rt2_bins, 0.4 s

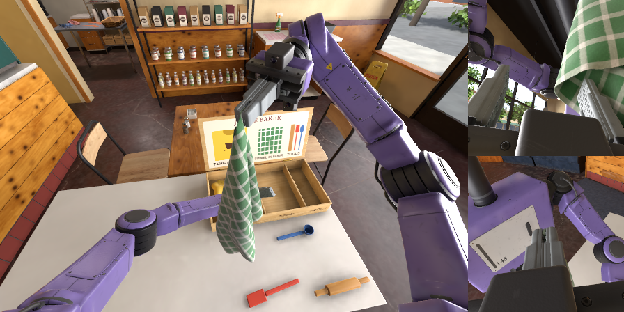R 363 -18 650, -78 58 -25, 59 80 0, 3. L 395 -70 347, -46 -37 81, -62 78 0, 80. Base. Head 0 46. Camera 131 0 798, 70 0 -72, 0 -100 0

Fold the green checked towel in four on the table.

0 128 128 128 128 128 128 241 128 128 128 128 128 128 39 128 128 128 128 128
